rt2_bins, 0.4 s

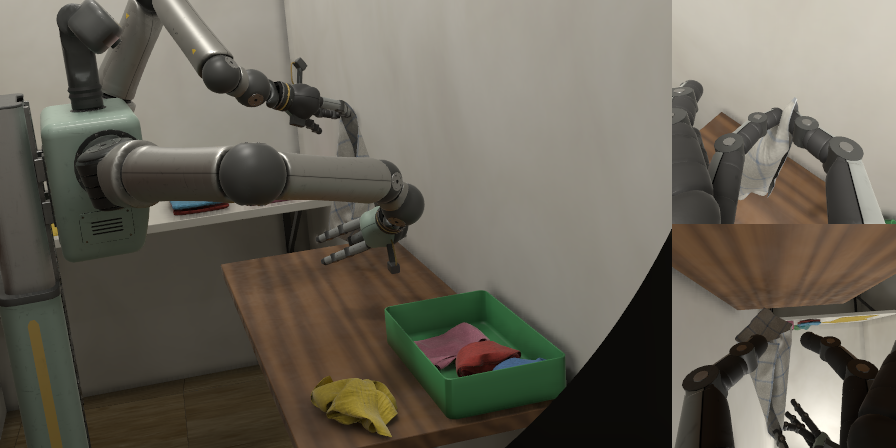R 549 -184 136, 0 85 -53, -100 1 0, 30, tips 0 -25 145, 23 103 129, 0 23 147, -23 102 129. L 585 49 364, 89 27 -38, 38 -89 25, 0, tips 0 7 145, 23 -78 145, 0 -7 149, -23 -88 141. Base. Camera -3 -1859 686, 27 92 -27, 95 -30 -9

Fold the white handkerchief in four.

0 128 128 128 128 128 128 194 128 128 128 128 128 128 128 128 128 128 128 128 126 128 128 77 122 144 255 128 128 128 128 128 128 128 128 128 128 128 128 128 128 128
